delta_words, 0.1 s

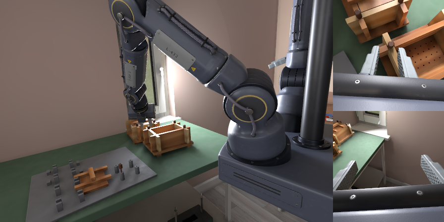R 546 32 957, -75 36 56, 57 -8 82, 110. L -116 251 809, 3 78 62, 100 0 -5, 31. Base. Camera 376, -2 24 97, 100 8 0

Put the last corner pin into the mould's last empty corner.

R left 1 near 1 tipaway 0 L left 15 near 53 ccw 1 B500500500
